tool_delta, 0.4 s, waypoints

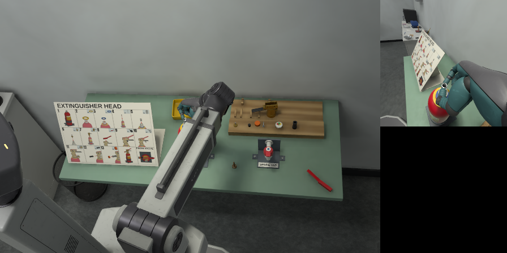R -219 1287 862, -39 86 -34, -60 4 80, 0, tips 18 35 104, 19 59 104, 6 33 76, -8 29 69, -17 31 61. Base. Camera 1557, -13 83 54, 99 15 0

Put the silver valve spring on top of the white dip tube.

R494501509499500500501t500500498i501497499m500500500r500500499l501500501 B500500500
